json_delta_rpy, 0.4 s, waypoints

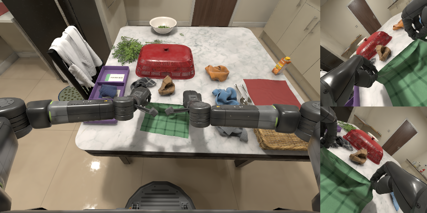R 496 -122 94, 30 -1 -95, 95 -3 30, 0, tips 11 47 121, 18 55 125, 4 57 125, -13 50 122, -28 52 109. L 511 67 94, 29 -9 -95, -91 27 -31, 0, tips 17 -45 122, 22 -58 125, 5 -57 124, -13 -53 121, -28 -55 109. Base. Head 0 52. Camera 79 0 641, 60 0 -80, 0 -100 0

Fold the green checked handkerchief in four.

{"right": {"position": {"x": -15.0, "y": -1.4, "z": -7.4}, "rotation": {"roll": -0.4, "pitch": -4.9, "yaw": -0.5}, "thumb": {"thumb_x": 7.4, "thumb_y": 20.4, "thumb_z": -10.7}, "index": {"index_x": 1.8, "index_y": -17.4, "index_z": -7.3}, "middle": {"middle_x": 1.1, "middle_y": -6.7, "middle_z": -3.4}, "ring": {"ring_x": 0.0, "ring_y": 0.4, "ring_z": 0.0}, "little": {"little_x": 0.1, "little_y": 0.0, "little_z": 0.0}}, "left": {"position": {"x": -15.5, "y": -0.1, "z": -7.7}, "rotation": {"roll": -1.4, "pitch": -4.6, "yaw": -0.5}, "thumb": {"thumb_x": 2.0, "thumb_y": -22.9, "thumb_z": -12.0}, "index": {"index_x": -2.1, "index_y": 17.1, "index_z": -7.2}, "middle": {"middle_x": -0.1, "middle_y": 6.3, "middle_z": -3.1}, "ring": {"ring_x": 0.0, "ring_y": 0.1, "ring_z": 0.0}, "little": {"little_x": 0.1, "little_y": 0.0, "little_z": 0.0}}, "head": {"pan": -0.1, "tilt": -0.1}}
